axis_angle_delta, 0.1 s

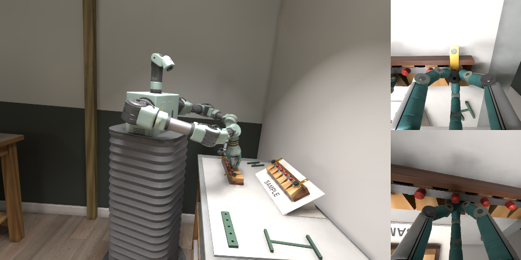R 460 258 61, 13 15 -98, -4 99 15, 0, tips 0 -5 145, 4 4 146, -5 3 146. L 380 411 85, 1 -2 -100, -75 66 -2, 19, tips 0 15 146, 17 -10 147, -14 -9 146. Base. Camera 613 -1028 547, -31 93 -21, 94 34 9

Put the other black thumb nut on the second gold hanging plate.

right position: 0.0 0.0 -1.0; rotation: -0.57 0.73 -0.37 0.3; gripper: 4.2; thumb: 0.0 2.6 -1.9; index: -3.3 -2.1 -3.2; middle: 3.4 -2.0 -3.3
left position: 0.1 0.1 -0.8; rotation: -0.74 -0.62 0.24 0.3; gripper: 0.4; thumb: 0.1 -1.1 -0.5; index: -1.9 0.9 -1.0; middle: 1.6 0.8 -0.8
base: 0.0 0.0 0.0
